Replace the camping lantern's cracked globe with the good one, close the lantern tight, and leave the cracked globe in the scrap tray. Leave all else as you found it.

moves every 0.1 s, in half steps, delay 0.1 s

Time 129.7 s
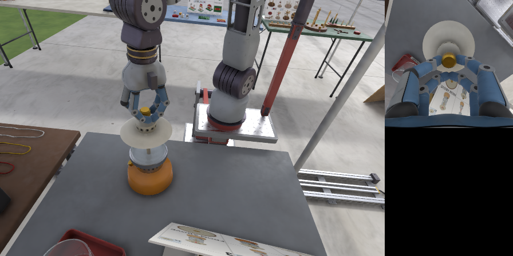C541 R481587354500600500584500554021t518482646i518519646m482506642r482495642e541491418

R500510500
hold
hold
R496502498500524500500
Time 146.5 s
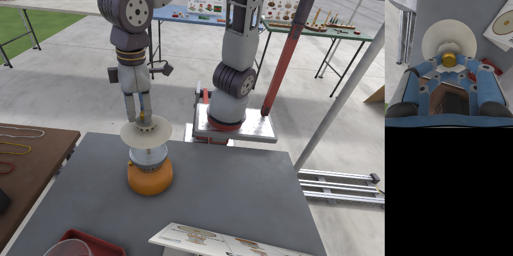C541 R474588357500600500512500401021t518482647i518519647m482506643r482494642e539491417

R504500518500622500500
R508500515500622500500t500515494i500480492m500493497r500507497
R511500513500622500500
R515500510500622500500
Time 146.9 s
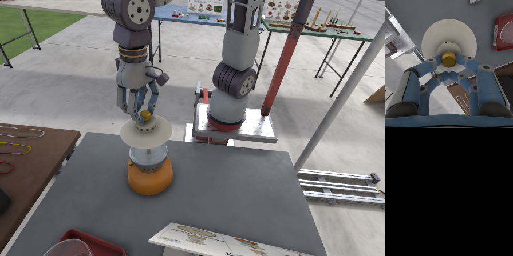C541 R475588360500600500433500426021t518482647i518519647m482506643r482494643e541490419

R516500508500622500500
R516500504500622500500
R518500500500622500500
R518500496500622500500
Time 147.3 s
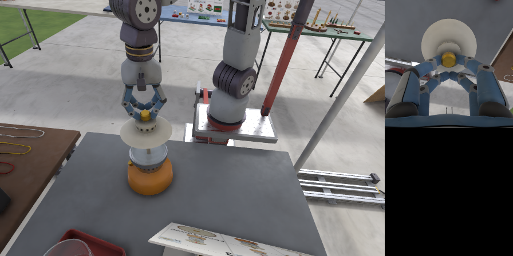C541 R479588362500600500400500501021t518482647i518519646m482506643r482494643e543490421

R517500493500622500500
R515500490500622500500
R512500486502622501500
R508500484500622500500
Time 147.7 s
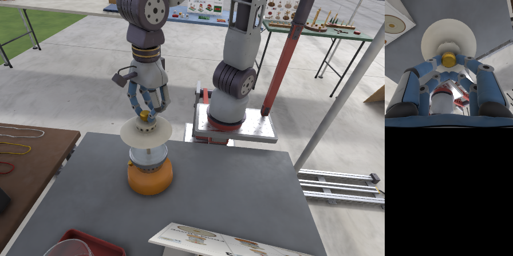C541 R482588360500600500435500576021t518482647i518519647m482506643r482494643e544490422

R505500482500622500500
R502500483500610500500
R500500487500586500500
R499500493500556500500
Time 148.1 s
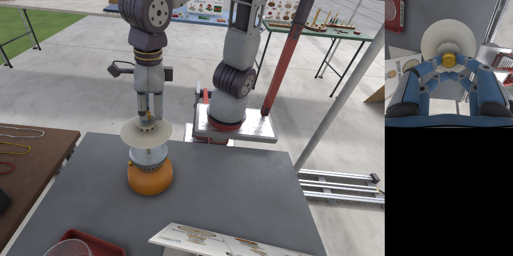C541 R483588357500600500509500600021t518482647i518519647m482506643r482494643e543490420

R499500497500526500500
Ri499479492
Ri499479492
Ri499479492
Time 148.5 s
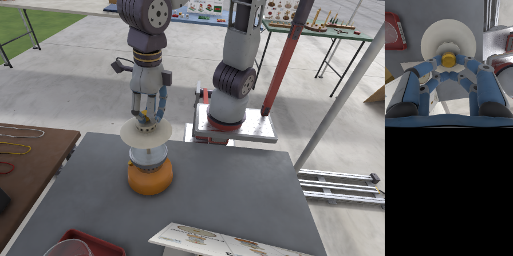C541 R483588356500600500526500596021t518482647i518519647m482506643r482494643e543490420

R500500500500498500500t500508497i499489496m500496498r500504498
R500500500500494500500t500501500i500499500m500499500r500501500
R501500503500482500500t500499500i500501500m500501500r500499500
R501500507500462500500
R501500512500434500500t500499500i500500499m500501500r500499500
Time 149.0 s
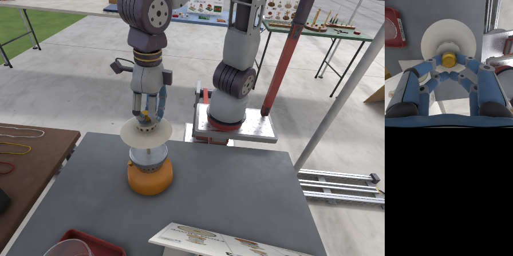C541 R483588357500600500513500599025t518480647i518521647m482508643r482493643e543490420

R499500515500404500500t500499500i500501500m500501500r500499500
R496500516500386500500t500496499i500504499m500505500r500495500
R492500516501380498500t500493499i500506500m500513502r500487502
R488500514500380500500t500495500i500504500m500514503r500486503
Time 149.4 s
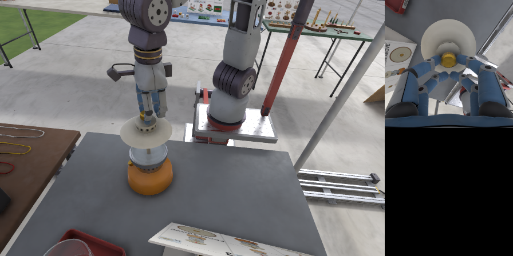C541 R482588360500600500443500582033t518475646i518524646m482513644r482488643e544490421

R484500512500380500500t500499500m500512503r500488503
R484500509500378500500r500493502
R482500504500378500500r500496501
R484500500500380500500m500502500
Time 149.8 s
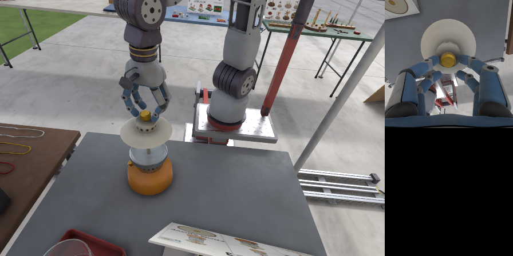C541 R479588362500600500401500512036t518474646i518526646m482524646r482476646e543490421

R483500498500380500500
R483500493500378500500m500501500
R485500490500378500500
R487500486500380500500
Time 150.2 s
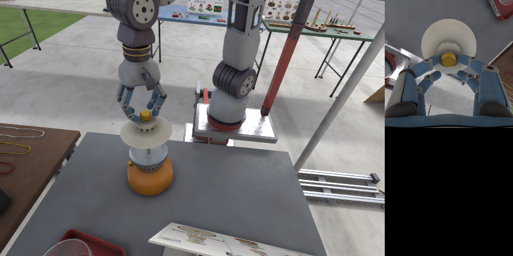C541 R476588361500600500425500433036t518474646i518526646m482525646r482475647e541490419

R490500485500380500500
R493500483500378500500
R499500481500378500500
R500500482500380500500
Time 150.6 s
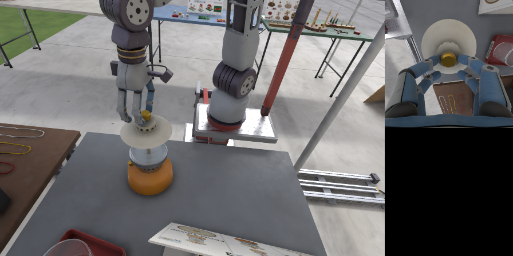C541 R474588357500600500501500400036t518474646i518526646m482525646r482475647e539491417

R505500482501380498500
R508500484501380498500
R512500486500378500500
R515500490498378499500
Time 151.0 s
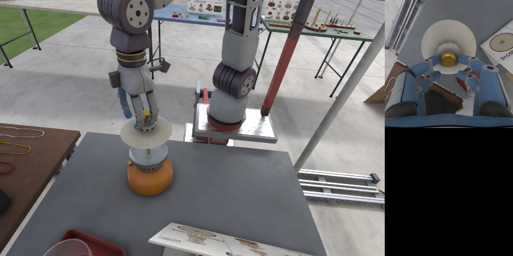C541 R476588354500600500575500434036t518474646i518526646m482525646r482475647e538491415

R517500493498380499500
R518500496500380500500
R519500499500380500500
R515502501500392500500
